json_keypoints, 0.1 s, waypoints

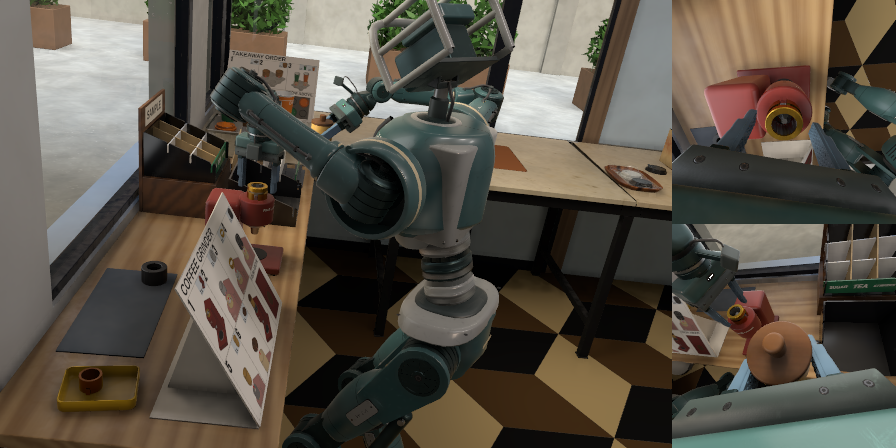R 431 -244 306, 54 54 -64, 70 -71 0, 57. L 462 -28 219, 0 -1 -100, -98 -20 0, 74. Base. Camera -373 1207 794, 40 -82 -41, -87 -48 11
{"right": {"points": [365.3, -308.1, 383.6, 403.6, -216.4, 306.2, 457.7, -270.9, 306.5]}, "left": {"points": [462.1, -27.2, 338.7, 416.5, -37.7, 218.6, 508.3, -19.2, 218.7]}, "base": [0.0, 0.0, 0.000]}

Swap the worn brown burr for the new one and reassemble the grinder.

{"right": {"points": [365.1, -306.8, 383.7, 409.1, -220.9, 306.0, 452.3, -264.7, 306.5]}, "left": {"points": [461.8, -27.8, 351.7, 416.5, -37.7, 231.5, 508.4, -19.3, 231.9]}, "base": [-0.3, 0.1, 0.000]}
